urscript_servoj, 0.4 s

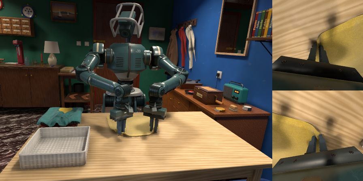R joints 73 14 -86 60 -104 82 -168, 561 -81 816, 1 0 -100, 56 -83 1, 12. L joints 73 17 -86 65 -104 82 -164, 547 90 815, 0 0 -100, -55 -84 1, 11. Torso joints 382. Base. Camera 1381 -162 1229, -96 17 -23, 16 99 5
servoj([1.2784, 0.2389, -1.5002, 1.0471, -1.8238, 1.4307, -2.9253]) # right
rq_move(227) # right
servoj([1.2658, 0.2987, -1.4931, 1.1419, -1.8235, 1.4392, -2.8701]) # left
rq_move(229) # left
set_torso([0.382])
set_base([0.000, 0.000, 0.0000])

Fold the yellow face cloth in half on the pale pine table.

servoj([1.2722, 0.2399, -1.5048, 1.0651, -1.8295, 1.4244, -2.9067]) # right
rq_move(237) # right
servoj([1.2616, 0.2891, -1.4986, 1.1414, -1.8237, 1.4423, -2.8598]) # left
rq_move(238) # left
set_base([0.000, 0.000, 0.0001])
